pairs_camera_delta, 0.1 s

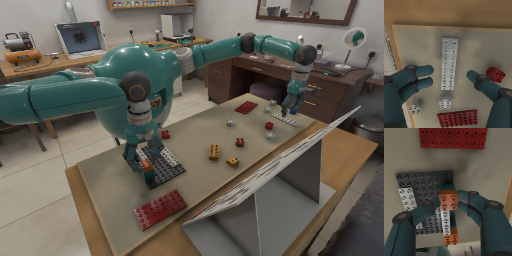R -137 103 584, -2 84 53, -81 29 -50, 25, tips 0 -20 144, 12 22 146, -12 22 146. L 425 -72 853, 2 83 55, -80 35 -49, 55, tips 0 41 141, 12 -30 131, -12 -32 132. Base. Camera 1334, -2 -83 -56

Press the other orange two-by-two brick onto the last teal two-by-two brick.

R: position x=-1 y=+9 z=+5 rotation rx=+0.4 ry=-0.2 rz=+0.3 grip=-15 thumb thumb_x=+0 thumb_y=+27 thumb_z=-13 index index_x=+0 index_y=-23 index_z=-9 middle middle_x=+0 middle_y=-22 middle_z=-8 | L: position x=+1 y=+3 z=+1 grip=-11 thumb thumb_x=+0 thumb_y=-11 thumb_z=-8 index index_x=+0 index_y=+2 index_z=-1 middle middle_x=+0 middle_y=+0 middle_z=-1 | base forward=+0 left=+0 turn_left=+0.0
